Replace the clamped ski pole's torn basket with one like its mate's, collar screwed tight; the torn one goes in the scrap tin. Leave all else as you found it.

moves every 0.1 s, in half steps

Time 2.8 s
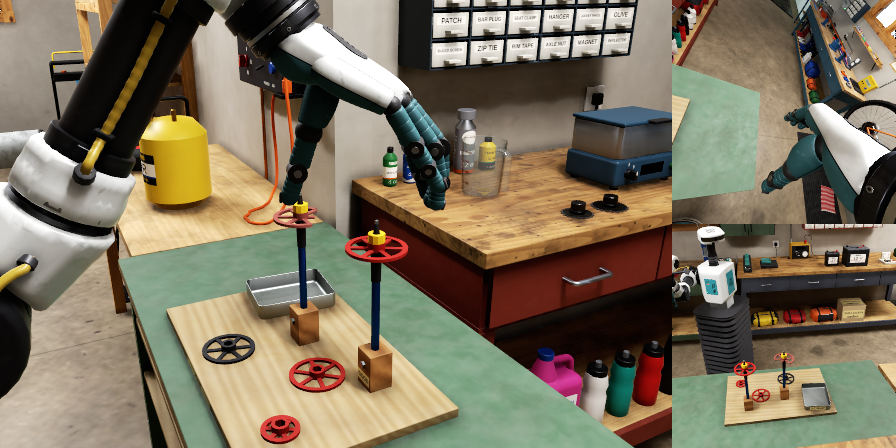C522 R503543371500600500600500503096t515488623i521606624m504606625r487607622l472604602e435552335

R497498500
Rm500498500
Ri498500500m500481499r500489501l500498501
R497496503i496500500m500456485r500458494l502476507
Ri495500500m502444462r502436467l506446496
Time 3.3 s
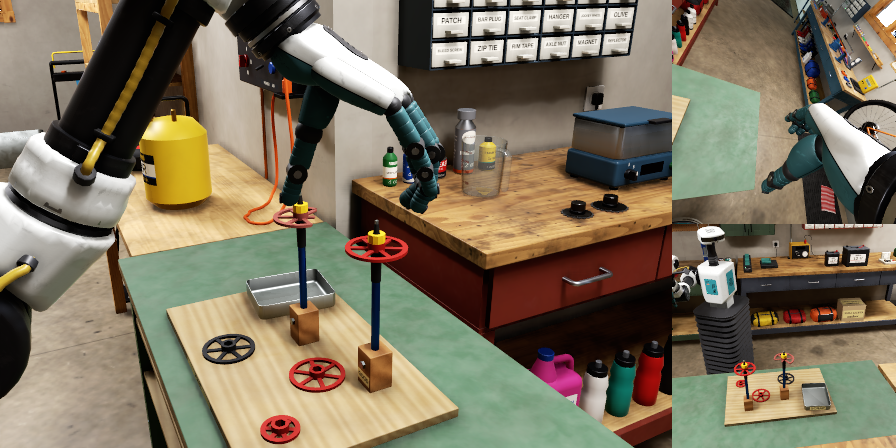C522 R503543371500600500600500503093t515488623i519606624m504586623r487592623l472599605e435552335

Ri496500500m502457456r503447447l507438468
Rm502480467r502475452l504460454
Rl502486464
Rm500498493r500500493
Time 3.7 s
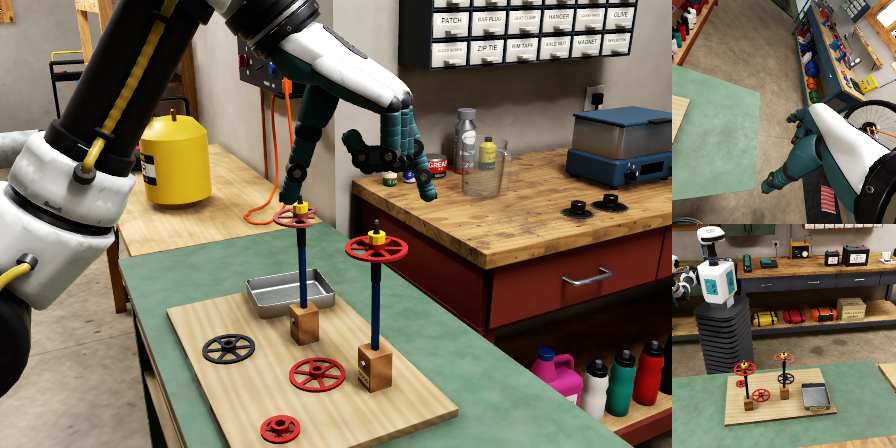C522 R503543371500600500600500503071t515488623i515605624m506543578r490540568l478538565e435552335

Rm500500495r500500498l501500497
Rl501500498 B500502501
Rr500500499l501500498 B500507505
B500515509
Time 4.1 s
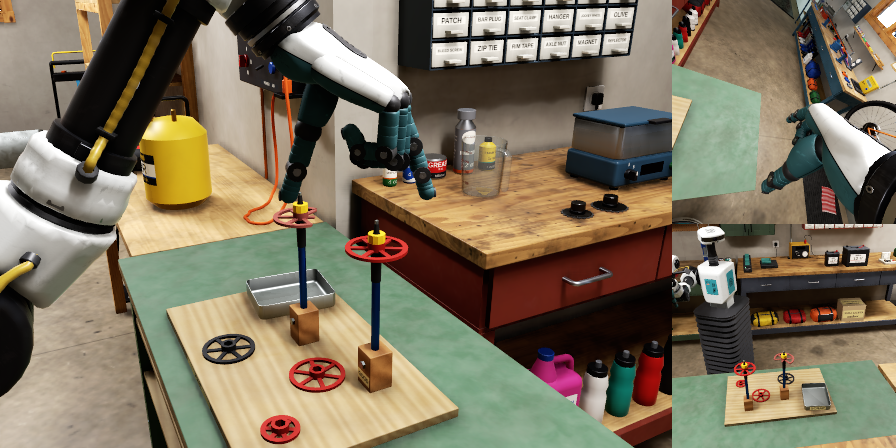C522 R503543373500600501600500504072t515488623i515605624m506544574r490540567l479538562e435552336

Rl500500498 B499522514
B499530519
B499537523
Rl500501499 B499543527
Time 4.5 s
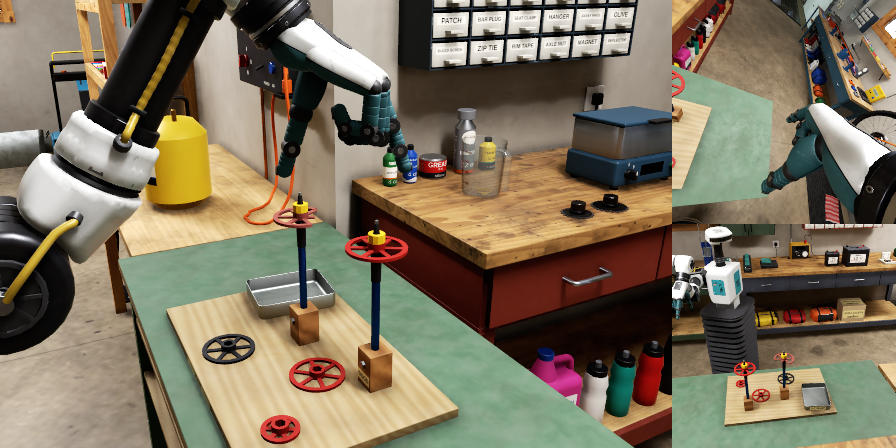C522 R500543392500600500600500508072t515488623i515605624m506544574r490540566l479538561e435551353

B498548531
B498553534
B497558536
B497561538
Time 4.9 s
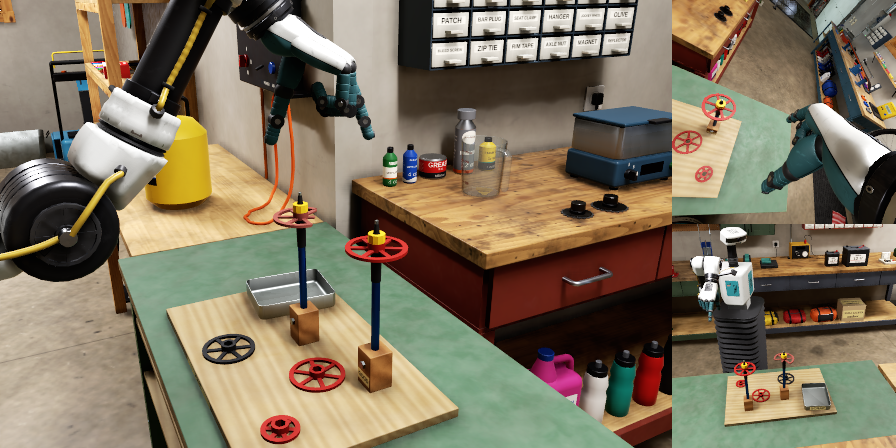C522 R492543433500600500598500519072t515488623i515605624m506544574r490540566l478539560e432552382

B497564541
B497566542
B496567543
B496568543
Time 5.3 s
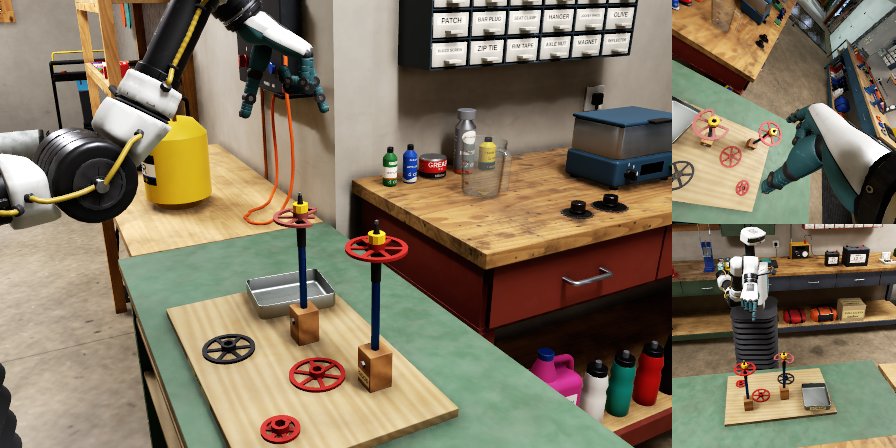C522 R477543478500600500595500531072t515488623i515605624m506544574r490540566l478539560e424552419

B496568543
B497566542
B497563541
B497561540
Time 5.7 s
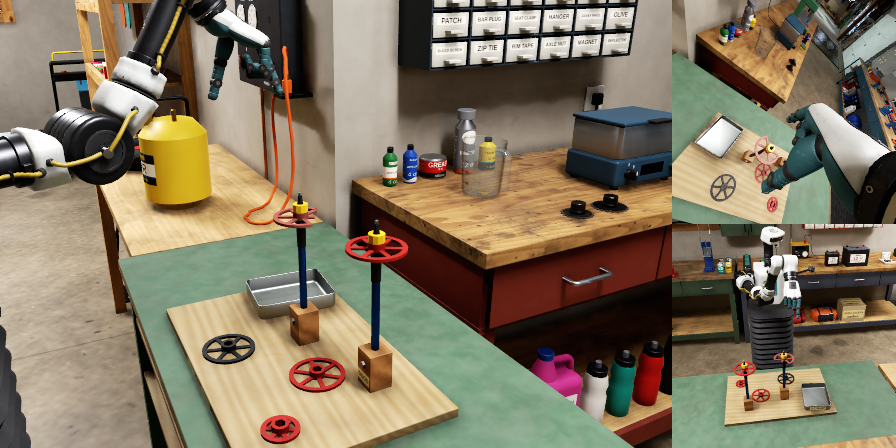C522 R457543520500600500590500543072t515488623i515605624m506544574r490540566l478539560e412552455

B497558537
B498553533
B498548530
B498542527
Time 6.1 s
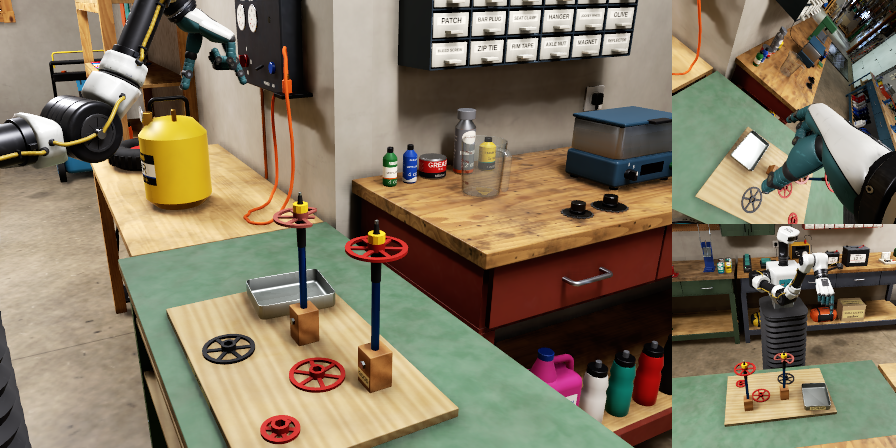C522 R440543549500600500586500551072t515488623i515605624m506544574r490540566l478539560e398552484

B499536523
B500528518
B500522514
B499515509
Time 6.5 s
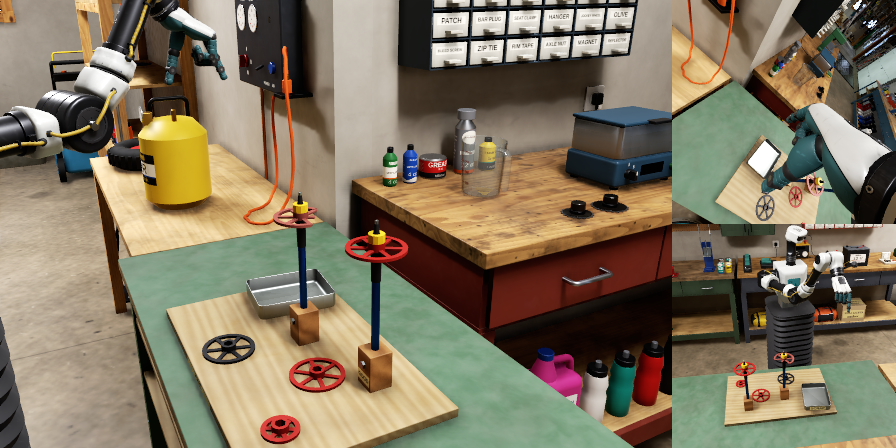C522 R427543567500600500583500556072t515488623i515605624m506544574r490540566l478539560e390552499

B500507504
hold
hold
R501498496
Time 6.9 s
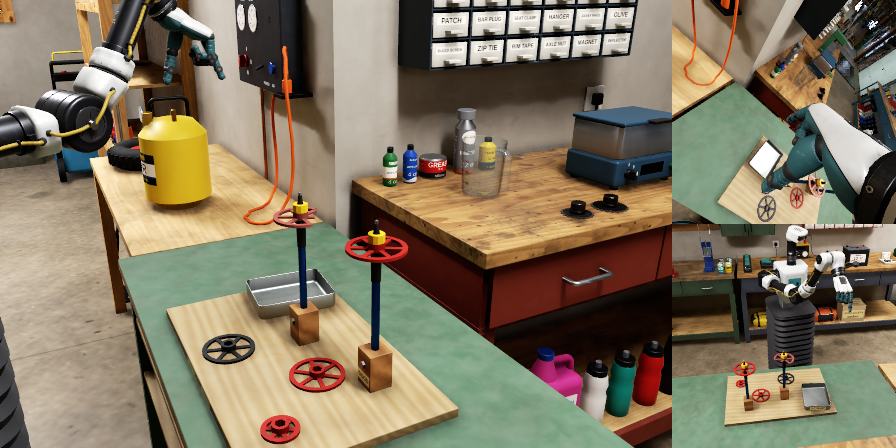C522 R426543568500600500583500556072t515488623i515605624m506544574r490540566l478539560e388552501

hold
hold
R517500505504508496500t500502501i500496501
R544504505511518491500t500512501i500483501
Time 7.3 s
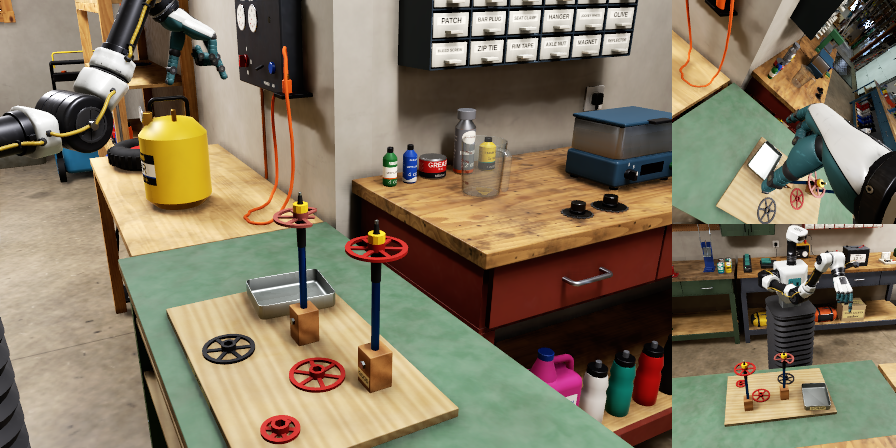C522 R429543568502600502585497553070t515488623i515603624m506544574r490540566l478539560e389552501

R567508504514524488500
R574508502516526485500t500513501i500487500
R577504502518528484500i500487500
R576502499519528482500t500505499i500488501
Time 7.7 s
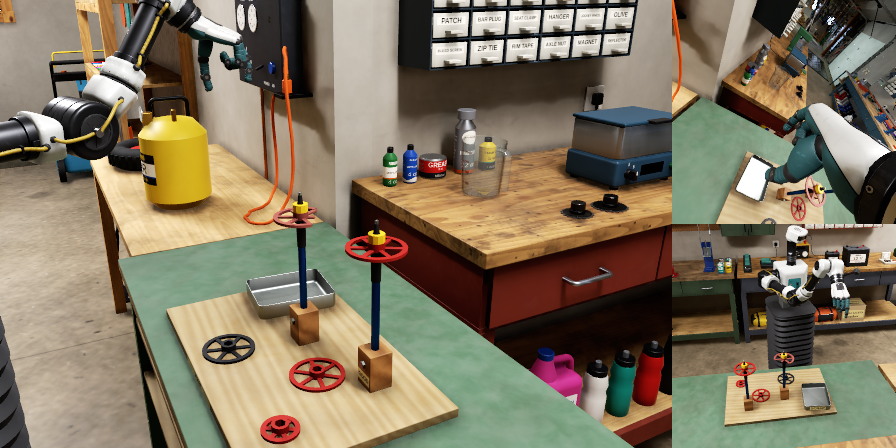C522 R445545569513598512592483535045t515503625i515583625m506544574r490540566l478539560e391554499

R573500497520526481500t500509499i500494500
R573500494519524479500t500510500i500496500
R576496491517524478500t500510500
R573494488519522476500t500503500i500494500
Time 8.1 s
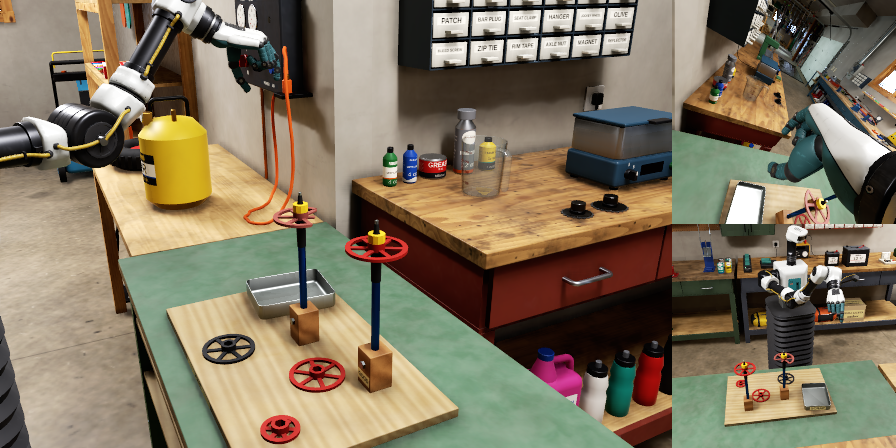C522 R460545568528594520593469517033t515512625i515577625m506544574r490540566l478539560e394557497

R572490487520522475500t501518498i502478496m500500498r500501498l501500498
R570488485519520474500t500503500i499500500m501500500r500501500l501500500
R567482483517518472500t500510499i500495499r500500499l500500499
R564482480518516471500t499495501i498512502m500500501r500500501l500500501
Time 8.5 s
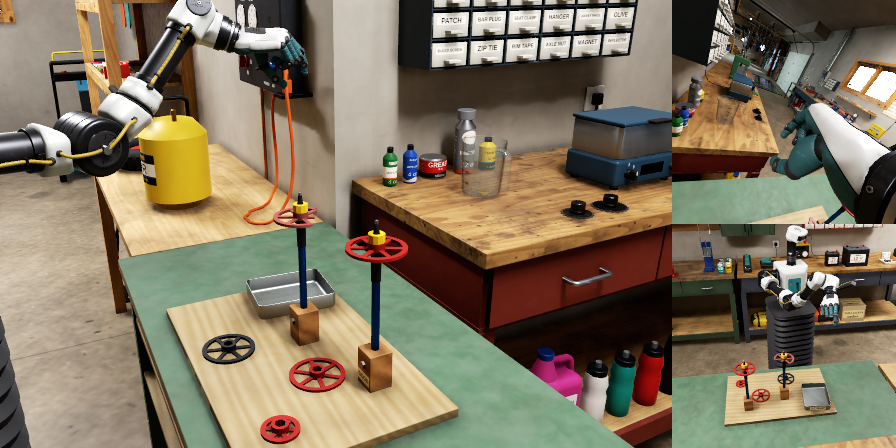C522 R479542565550582527586449497019t515522624i516569625m507544574r490540566l479539559e396560494

R561478480518514471500
R557476482517510469500t500495500
R553472481517508467500
R547472481517506467500
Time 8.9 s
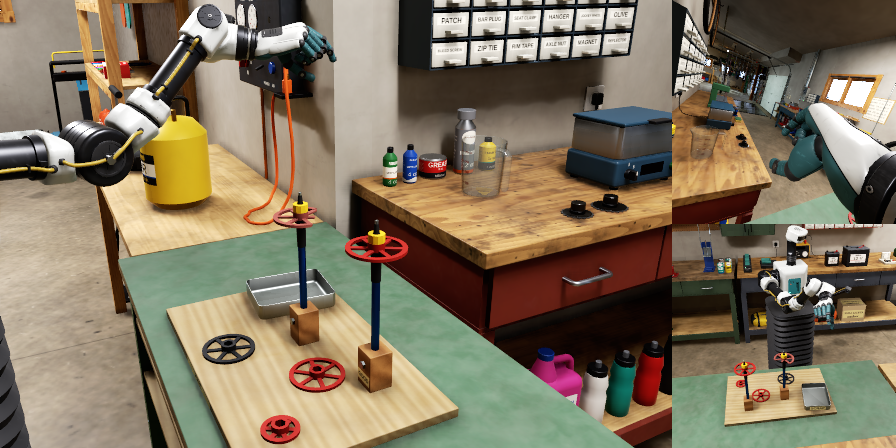C522 R492537561569565533572433483027t515518624i515576626m506544574r490540566l479539560e399563492

R542468481517504467500
R537464483515502465500
R532464483513498465500
R526466486510496466500
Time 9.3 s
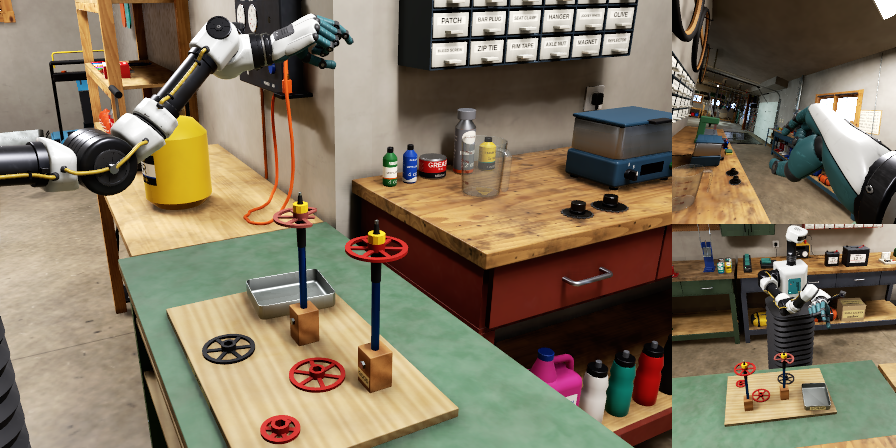C522 R501530557582543538554419476027t515517624i515576626m506544574r490540566l479539560e401566489

R521464489508494464500
R512466492508490467500
R504478496505492480500
hold
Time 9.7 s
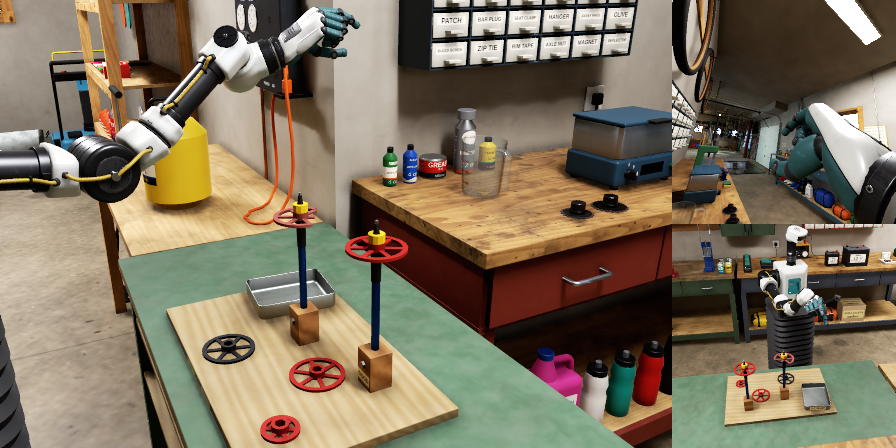C522 R504524556586526544540412475027t515517624i515576626m506544574r490540566l479539560e403568486

R496496502500500497500
hold
hold
R496496499
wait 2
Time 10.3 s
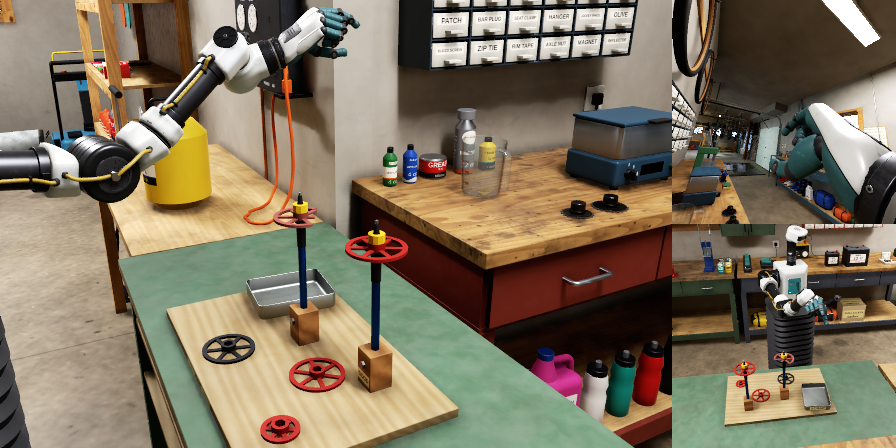C522 R504524556586525544539411475027t515517624i515576626m506544574r490540566l479539560e403568486

R496492499500500497500
R496486499500498494500
R494478497501496490500
R494472497502494486500
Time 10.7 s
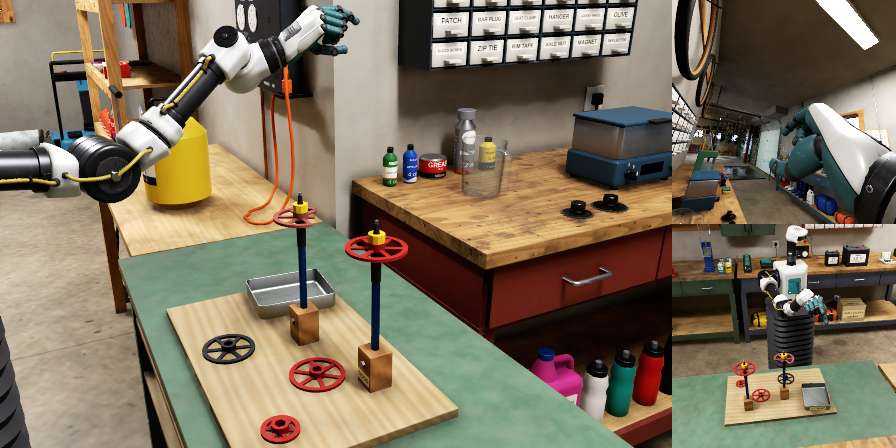C522 R504522556587522545536410475027t515517624i515576626m506544574r490540566l479539560e403568486

R491466498502492480500
R489462501502490477500
R485460502499488475500
R482458502499486472500
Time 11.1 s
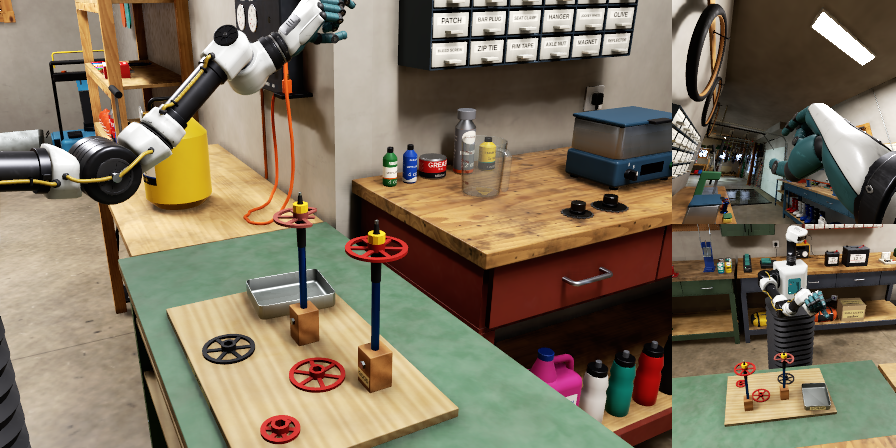C522 R503515557586508551523406477027t515517624i515576626m506544574r490540566l479539560e404568485

R476458503496482469500
R471462506493478469500
R468468509487476469500
R465476512483474471500
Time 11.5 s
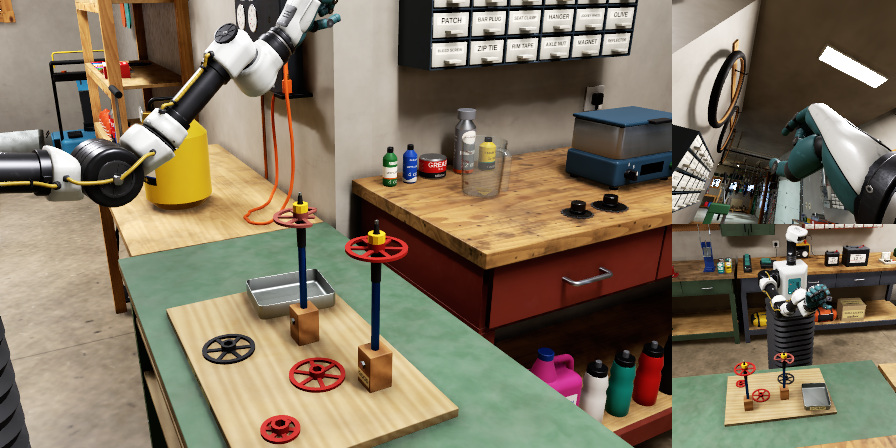C522 R499508558579495561507402482027t515517624i515576626m506544574r490540566l479539560e406569482

R461486513479472473500
R458498513473470476500
R457514515467468480500
R461528513462470485500
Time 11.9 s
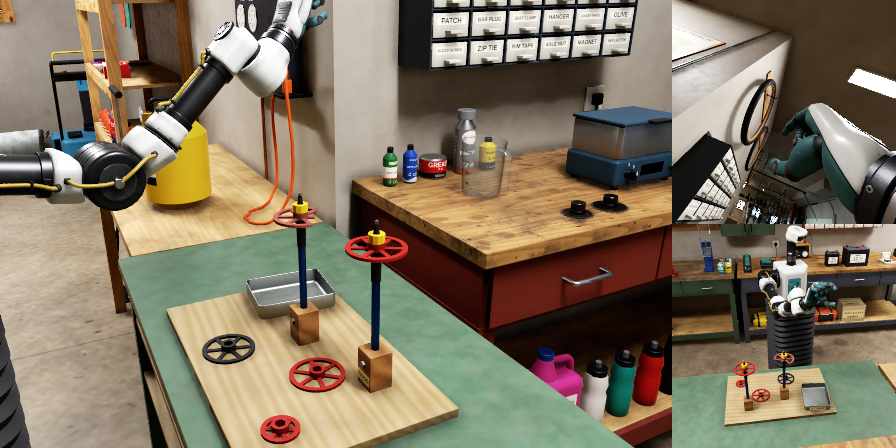C522 R491506562563493577491400499027t515517624i515576626m506544574r490540566l479539560e407570480

R468544509458472489500
R475556501455474496500
R480568495451476504500
R487578485447480508500
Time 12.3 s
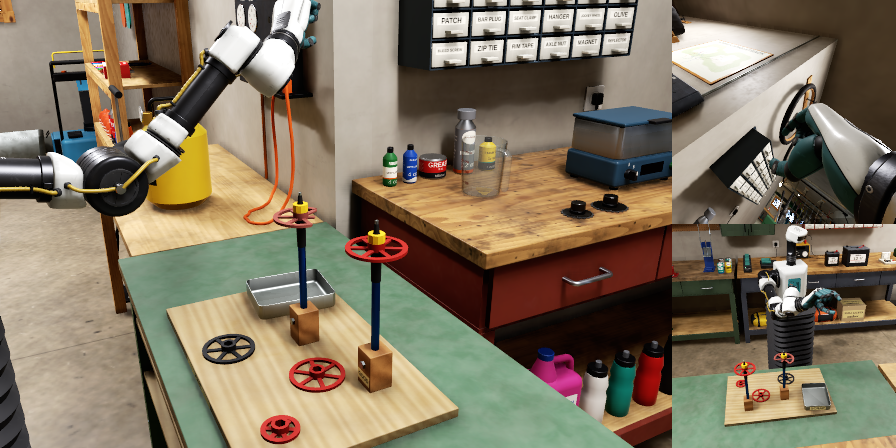C522 R485520563545520587483406531027t515517624i515576626m506544574r490540566l479539560e409571477

R492582473444486514500
R497586462443492518500
R501586452444498522500
R503584440445504525500
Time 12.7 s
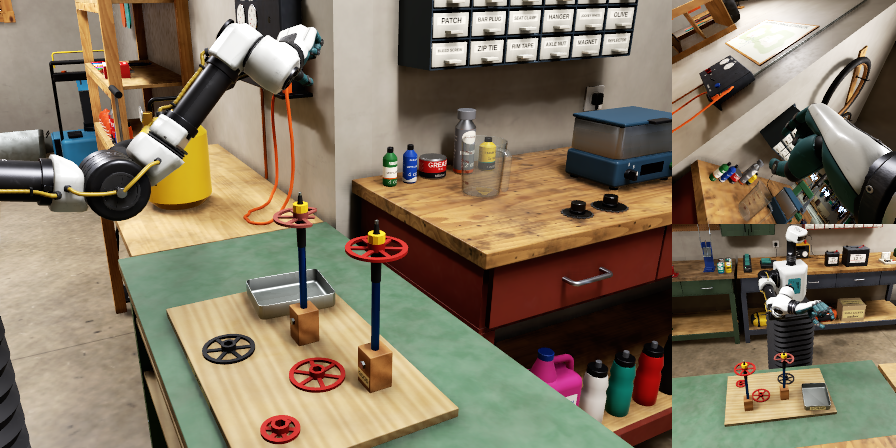C522 R484540555535558574491424564027t515517624i515576626m506544574r490540566l479539560e411571474

R504580430447508528500
R504572425449512529500
R502564421452516529500
R501554419456520527500
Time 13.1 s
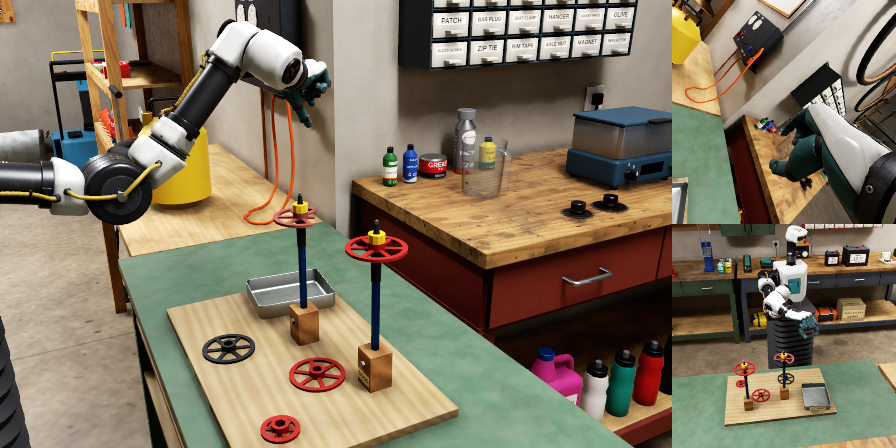C522 R485558538524586545511452587027t515517624i515576626m506544574r490540566l479539560e413572471

R498548419459522527500
R495538425463522526500
R492530428468522523500
R491522435474522520500
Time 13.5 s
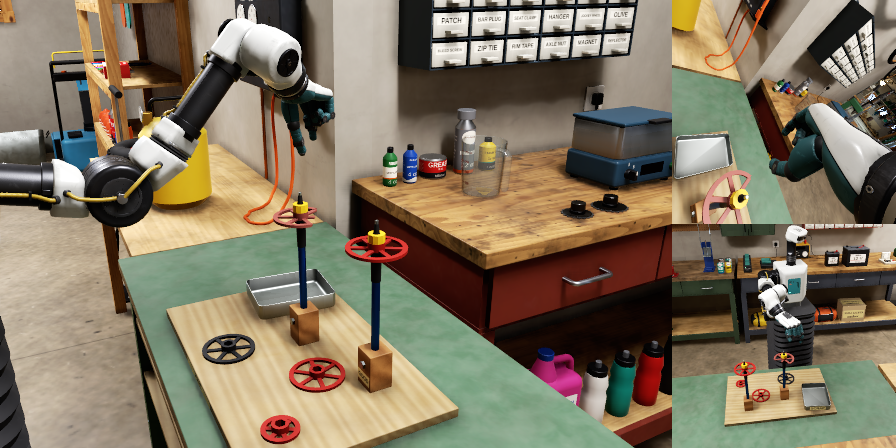C522 R485567523513597520530477592027t515517624i515576626m506544574r490540566l479539560e414572469

R490518445477520517500
R489512455481516515500
R491508465484512512500
R493504475488510508500
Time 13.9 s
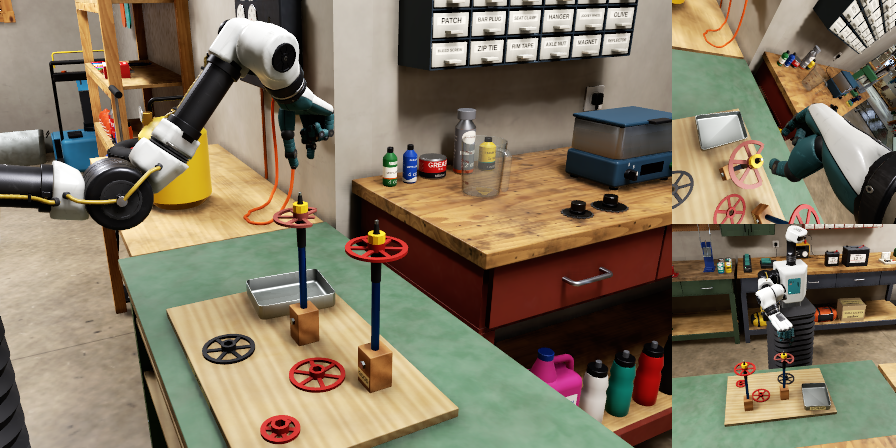C522 R483571510502600503545496589027t515517624i515576626m506544574r490540566l479539560e414572467

R494500483493506505500
hold
hold
hold
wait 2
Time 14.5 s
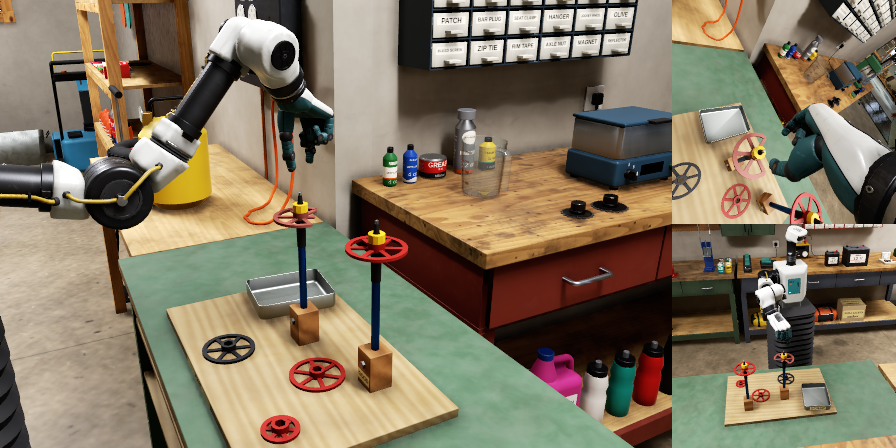C522 R483572508500600500547500588027t515517624i515576626m506544574r490540566l479539560e414572467

R494494503
R493494502
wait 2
R497496500
hold
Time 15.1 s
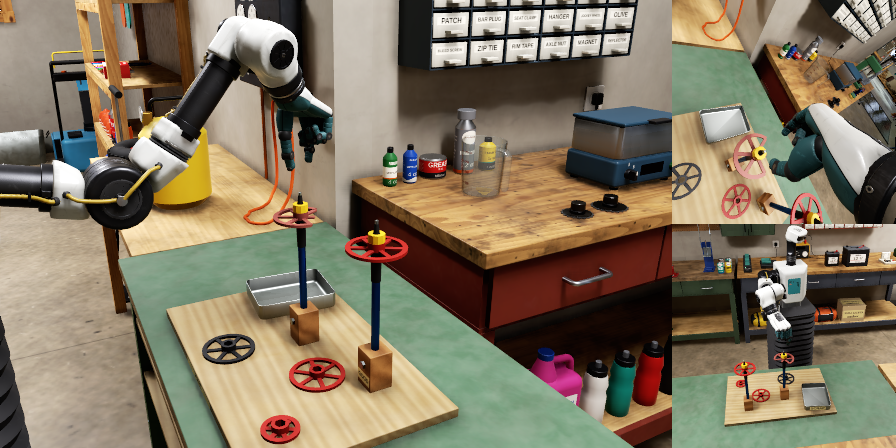C522 R482571508500600500547500588027t515517624i515576626m506544574r490540566l479539560e414572467

R497504500500510500500
R496520502500524500500
R496540502500534500500
R496554502499540499500
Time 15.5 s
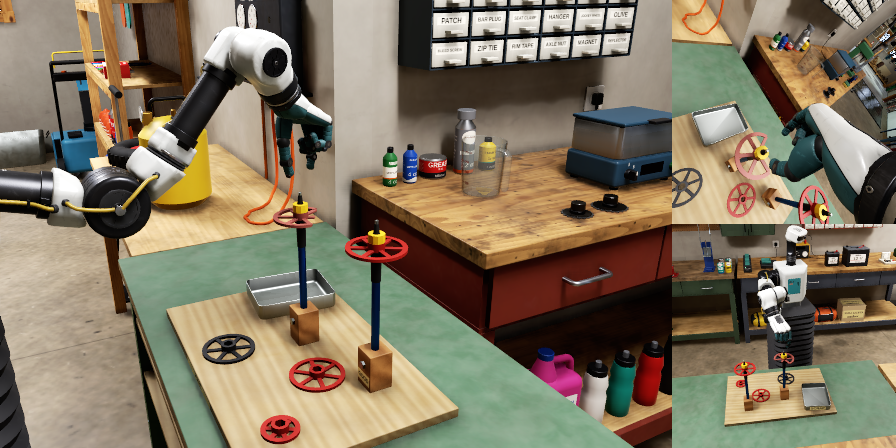C522 R482574508500600500557500582027t515517624i515576626m506544574r490540566l479539560e412578468

R497560500499540499500
R496558502500538500500
R497550500500538500500
R497538500500540500500
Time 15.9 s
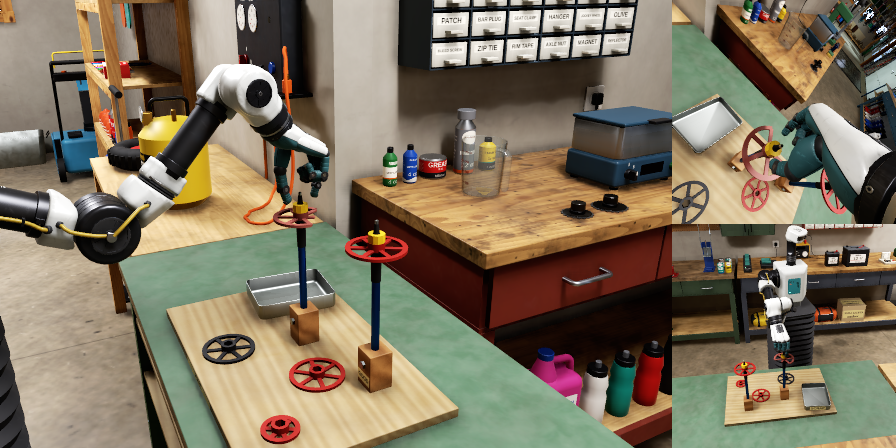C522 R482588508500600500580500560027t515517624i515576626m506544574r490540566l479539560e406588471

R497522500500556500500
R496508502499582501500
R496500502497600500500
R496494502499608499500
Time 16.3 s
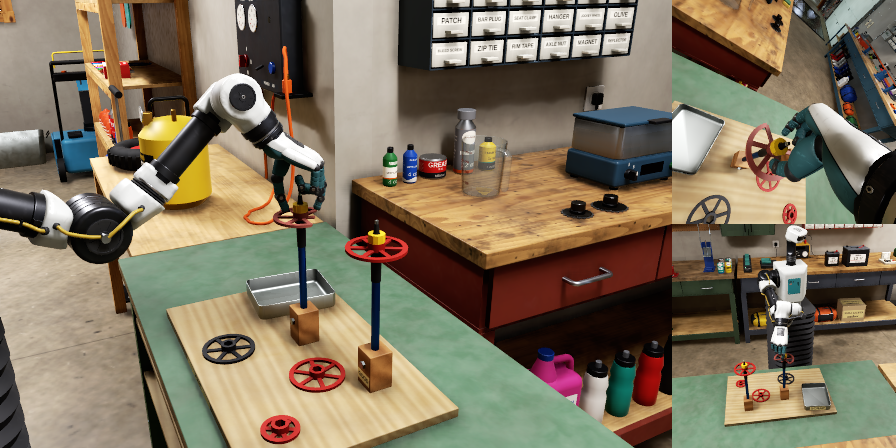C522 R482592508499600501598501520027t515517624i515576626m506544574r490540566l479539560e399589478

R496494502499606499500
R499494501499604499500
R497496500497592500500
R497496497499570499500
